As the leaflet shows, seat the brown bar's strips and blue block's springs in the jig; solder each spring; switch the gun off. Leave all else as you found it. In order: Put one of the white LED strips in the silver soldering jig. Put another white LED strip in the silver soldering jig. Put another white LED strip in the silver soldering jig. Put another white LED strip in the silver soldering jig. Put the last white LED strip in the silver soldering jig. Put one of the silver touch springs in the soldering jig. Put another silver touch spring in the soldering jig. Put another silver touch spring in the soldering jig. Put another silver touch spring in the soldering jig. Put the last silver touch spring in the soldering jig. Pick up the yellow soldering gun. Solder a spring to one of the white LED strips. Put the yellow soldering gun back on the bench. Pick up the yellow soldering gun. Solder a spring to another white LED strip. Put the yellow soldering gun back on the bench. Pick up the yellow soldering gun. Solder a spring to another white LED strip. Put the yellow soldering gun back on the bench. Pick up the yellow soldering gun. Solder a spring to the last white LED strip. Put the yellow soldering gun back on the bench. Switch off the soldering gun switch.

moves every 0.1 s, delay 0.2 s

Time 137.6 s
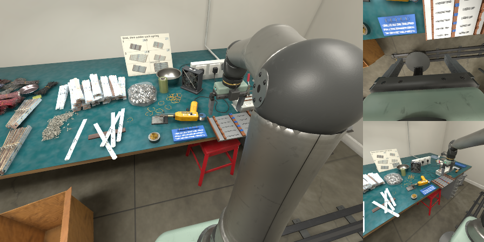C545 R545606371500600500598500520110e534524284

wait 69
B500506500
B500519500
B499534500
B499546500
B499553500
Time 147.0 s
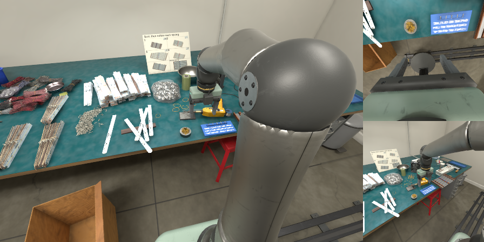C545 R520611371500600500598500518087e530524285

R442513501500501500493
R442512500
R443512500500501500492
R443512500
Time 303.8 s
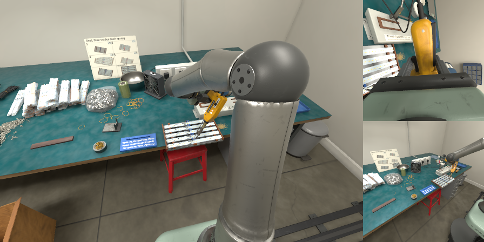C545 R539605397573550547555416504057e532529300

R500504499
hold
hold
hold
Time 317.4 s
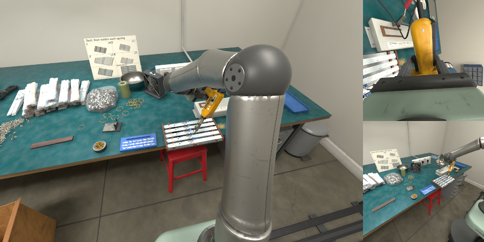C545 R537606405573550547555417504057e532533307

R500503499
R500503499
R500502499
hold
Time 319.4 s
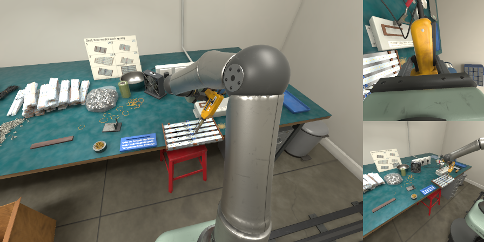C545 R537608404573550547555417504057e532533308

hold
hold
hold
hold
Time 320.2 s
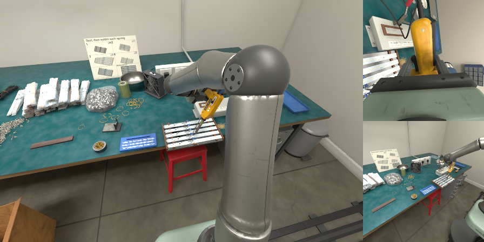C545 R537608404573550547555417504057e532533308

hold
hold
hold
hold
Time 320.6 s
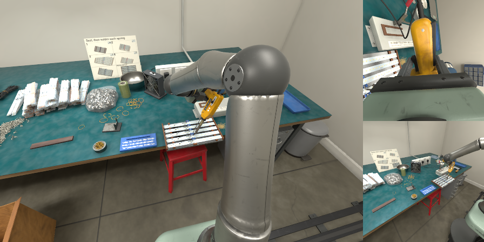C545 R537608404573550547555417504057e532533308

hold
hold
hold
hold
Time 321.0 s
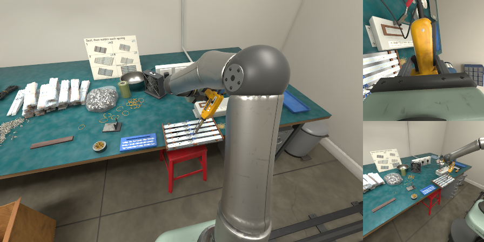C545 R537608404573550547555417504057e532533308

R500498500
R500496500
R500493499
R500491499
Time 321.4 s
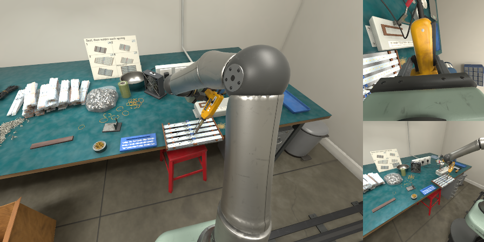C545 R537608404573550547555417504057e532533308

R500494500
R500498500
hold
hold
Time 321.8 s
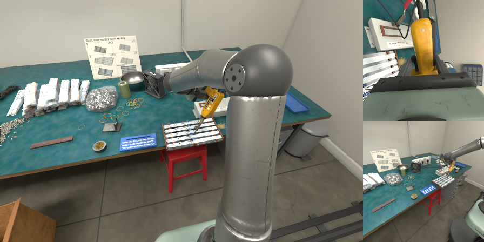C545 R537605404573550547555417503057e532532306

hold
hold
hold
hold
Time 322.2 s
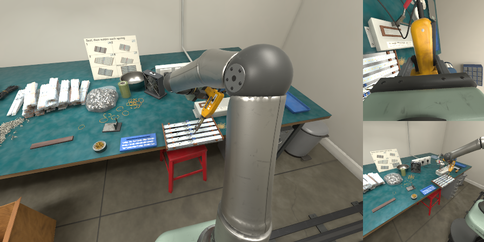C545 R537605404573550547555417504057e532532306

hold
hold
hold
hold
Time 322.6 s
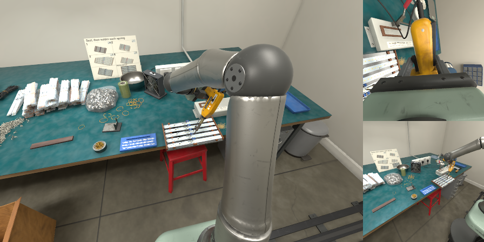C545 R537605404573550547555417504057e532532306

hold
hold
hold
hold
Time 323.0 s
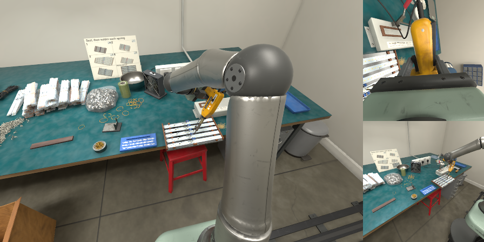C545 R537605404573550547555417504057e532532306

hold
hold
hold
hold
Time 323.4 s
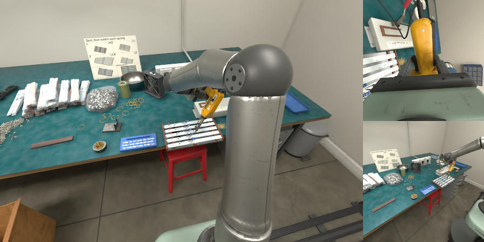C545 R537605404573550547555417504057e532532306

hold
hold
hold
hold
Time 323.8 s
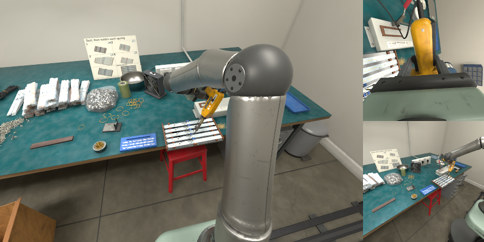C545 R537605404573550547555417504057e532532306

hold
hold
hold
hold
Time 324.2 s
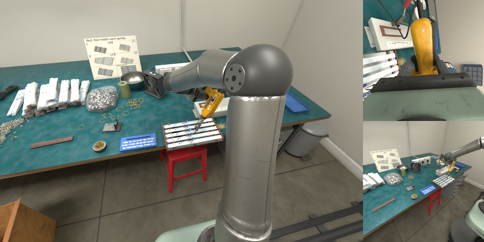C545 R537605404573550547555417504057e532532306

hold
hold
hold
hold
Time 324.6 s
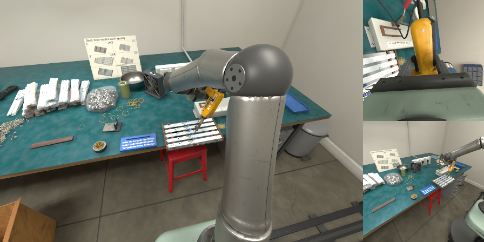C545 R537605404573550547555417504057e532532306

hold
hold
hold
hold
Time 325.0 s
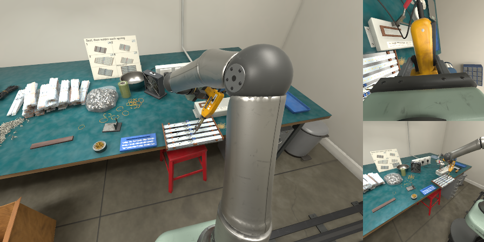C545 R537605404573550547555417504057e532532306

hold
hold
hold
hold
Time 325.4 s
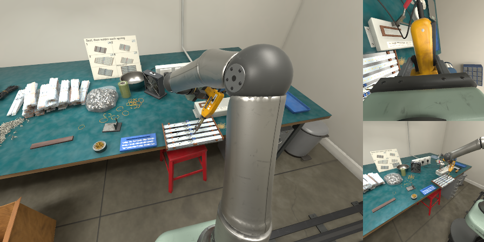C545 R537605404573550547555417504057e532532306

hold
hold
hold
hold
